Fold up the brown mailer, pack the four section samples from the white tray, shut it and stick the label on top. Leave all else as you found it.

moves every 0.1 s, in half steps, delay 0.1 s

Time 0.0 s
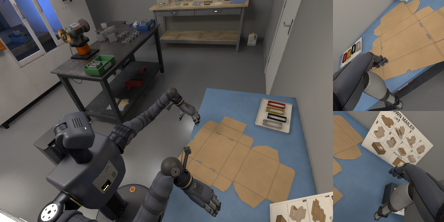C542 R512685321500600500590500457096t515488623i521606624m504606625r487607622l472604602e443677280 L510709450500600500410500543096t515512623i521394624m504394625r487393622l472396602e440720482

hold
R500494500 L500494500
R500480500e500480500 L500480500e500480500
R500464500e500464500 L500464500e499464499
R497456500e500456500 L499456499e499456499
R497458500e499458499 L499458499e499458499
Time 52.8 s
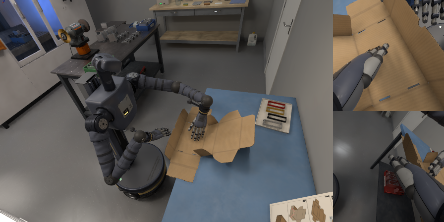C542 R455738437506600507564491576029t555604574i527643597m504653602r483642601l460622587e388741379 L522732460487589543530462588030t556396574i526356597m504346601r481355597l461379588e496693524

Rl500502498
R500500492499502501500
R491496463493504507500 Lm497518516
R482490435486508514500l500501498 Lr501501501
R473488415482510519500e489464453 Lm497519517
R469486406480510520500e479442432
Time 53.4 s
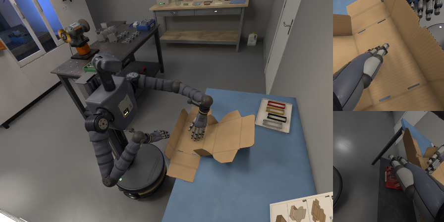C542 R452737430501600501567499574029t555604574i527643597m504653602r483642601l460624585e387738374 L522732460487589543530462588030t556396574i526356597m504346601r481355597l461379588e496693524

R470486401479510521500l500501499e471410410
R475486403479512521500e471408421
R480486411482512521500e477420444
R488488424483510517500l500501498e481430456
R498492442487506513500e490454473 Lm498519517
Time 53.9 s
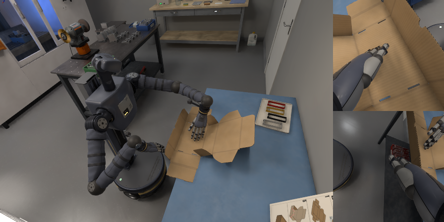C542 R443732401479596483572527563029t555604574i527643597m504653602r483642601l460623585e379714353 L522732460487589543530462588030t556396574i526356597m504346601r482355597l461379588e496693524

R514494460492504509500e508474486
R536488471496500504500l500501499e530478490 Lm498520518
R556482477e549484495
R572474475500496500500l499502498e561482498 Ll500501500
R583472478500490500500r500502497l499502498e571474499
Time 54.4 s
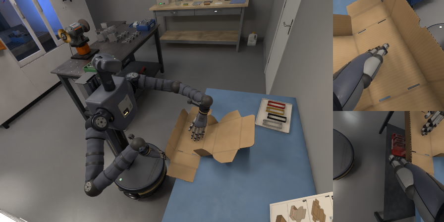C542 R450728391474594478572534561029t555604574i527643597m504653602r483642601l460623586e388708351 L522732460487589543530462588030t556396574i526356597m504346602r482355597l461379588e496693524

R593474487500478500500r499503496e585470505 Ll500498497
R598478500500464500500r499504495e595472514 Ll499496495
R598486511501448499500r499503496l500499500e595474523
R592494523500438497500e591476530
R577502539500440497500r500503496l501499501e581474531
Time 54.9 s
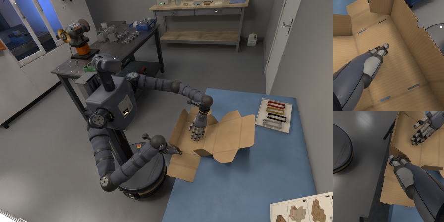C542 R473722390480594472552534578029t555604574i527643597m505652603r483642601l460624584e408701353 L522732460487589543530462588030t556396574i526356597m505346602r482355597l461380589e496693524

R560508550500444500500m499502498e568480533
R543512550500450500500r500503496 Lm497520517
R530514546500458497500
R519514538501466499500
R512510525500476500500i500502498m500499501e517494511
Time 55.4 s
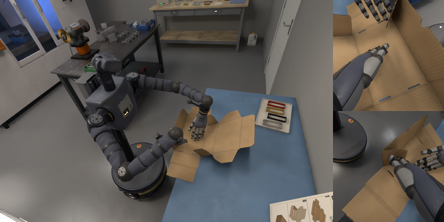C542 R489724402499594466505534594029t555604574i527642598m504654601r483642601l461623585e427698364 L522732460487589543530462588030t556396574i526356597m505346602r482355597l461380588e496693524

R507506513e507490501
R503492497500508500500e497484492 L497522509m497520517
R500460475500538500500e487470479 L496516504
R500442469500566500500 L494506500
R504468499499578501500 L494494497
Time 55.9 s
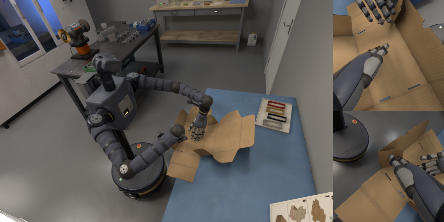C542 R489719402494594466516535592029t555604574i527644596m504653602r483642601l461623585e426692361 L522732460487589544530462587029t556396574i526356597m503348603r482355597l461380588e496692523

R513500535497580503500 L496484499
R515520562497576503500i500499501 L500478503m499516512
R512524573496570501500 L500474514507500496500m500509506
R504526573499564501500 L496472547498494484500m501493495
R497526569500558500500 L494476586490488473500m502485488
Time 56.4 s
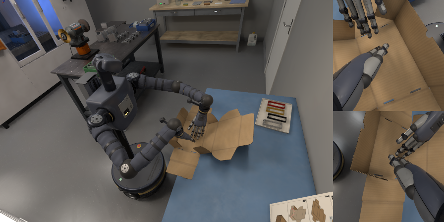C542 R491721414471593476571538559029t555604574i527643597m504653602r483642601l461623585e431695366 L521726461489587548529456585019t556396574i526356597m502368620r482355597l461380588e497690527

R497528558500546500500 L497484623483484469500m502484488e484514666
R499530541500532500500 L503490637481484473500m501489490e465510670
R500530520500516500500 L510492627486486486500m501492492e458502641
R499530504 L516494610490490496500
R499532496 L518496604492492500500
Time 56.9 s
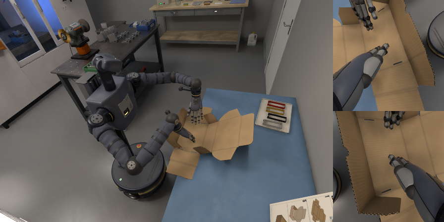C542 R490728426465593486586538534029t555604574i527643597m504653602r483642601l461623585e433700369 L523722493504594535508465593029t556396574i526356597m504348603r482355597l461379588e489692566

R497532497 L517502612492492503500
R493530499 L516508627490490502500
R489526497 L510512633490490502500
R490522496 L493514619492492500500
Rm502498503 L467520591496490501500
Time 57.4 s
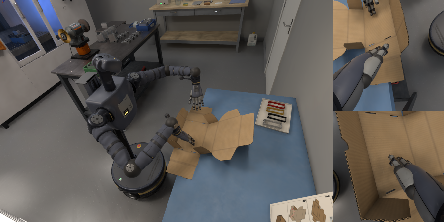C542 R489735425468594487587535534031t555604574i527643597m503657598r483642601l461623585e430703368 L526723526500597526500474597030t556396574i526356597m505346602r482355597l461379588e472689590

L423526556504484501500
Rm502496505 L384532530510482501500
Rm502495506r499503496 L372534517514482503500
Rm502495507r499503495 L391532511513484504500
Rm503494508r499504495 L442518505
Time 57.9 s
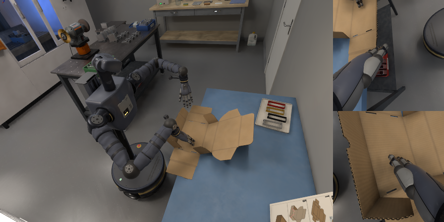C542 R489735425469594487588534534031t555604574i527643597m503657597r483642601l461623585e429703368 L500731538496595532486468594030t556396574i526356597m505346602r482355597l460379588e450675606

Rr499504494 L484506502501498501500
Rm503494507
Rm503494507r500503496
hold
Rr500502497
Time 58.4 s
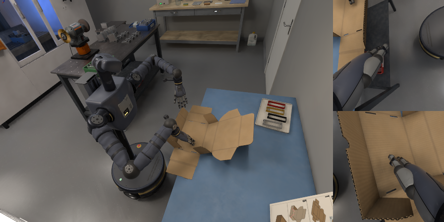C542 R489735425469594487588533534031t555604574i527643597m504656598r482644599l461623585e429703368 L495732539495594534484466593030t556396574i526356597m505346602r482355597l460379588e448674607

Rm502493508r500501498 L504502499
Rm502492508r500502497
Rm502492509
Rm502490510r500503496
hold
Rm502490511 L503500497
Rm502490510 L490504470
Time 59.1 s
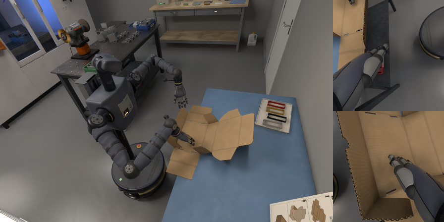C542 R489735425469594487588533534030t555604574i527643597m504655599r483643601l461623585e429703368 L496732539495594534484466593030t556396574i526356597m505346602r482355597l460379588e449674607

L472508434500502500500
Rm503490511 L488498432501504501500
Rm503487513 L526480456500504500500e550538468
L556466471500504500500e552526467
Rm502489511 L572458472500506500500e563528452
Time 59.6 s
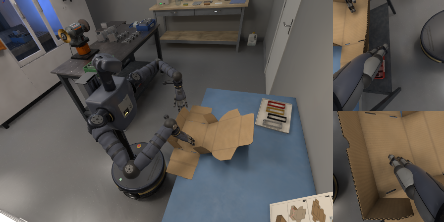C542 R490735425469594487588533534030t555604574i527643597m504654600r483643601l461623585e429703368 L498729526495594534487466593030t556396574i526356597m505346602r482356598l460379588e461684600

Rm502489512 L576458459500514500500
Rm503490511 L571464444500528500500r500499499
Rm503488512 L566474433500546500500
Rm503488513 L560484424500560500500
Rm502487513 L541494420500562500500
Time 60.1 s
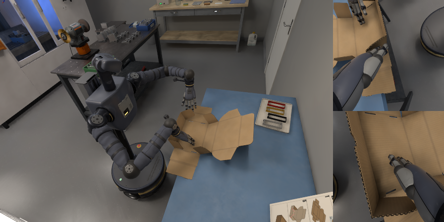C542 R490735425470594487588533534030t555604574i527643597m504654600r483643601l461623585e429703368 L517721510506594533519466592029t556396574i526356597m505348604r483355597l460379588e482692578

L522504421500558497500m499498498
L505512429500552497500
L494518441500546500500
L489520453500538500500i500503503
Rm502487513 L488518466500530500500i501499498
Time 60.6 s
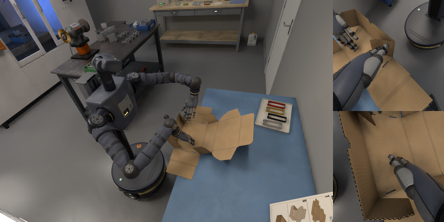C542 R490735425470594487588533534030t555604574i527643597m504654601r483643601l461623585e429703368 L519724492521594527559466573030t556396574i526358599m504346601r483355597l460379588e491694559

L491510480500518500500
L497504492i501497495
L514476508499476499500
Rm502486513 L533442524499444501500
L542428540487440513500i501498498e495468534
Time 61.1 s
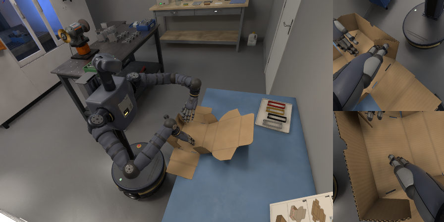C542 R490735425470595487588533534030t555604574i527643597m504654601r483643601l461623585e429703368 L521719492518594529550466580030t556396574i527356595m504346601r483355597l460379588e491692559

L537434550473454527500i500500501
L530452552461466537500
L523468545454476542500
R494514497 L515484531465486530500
Rm503486513 L506496511485494513500
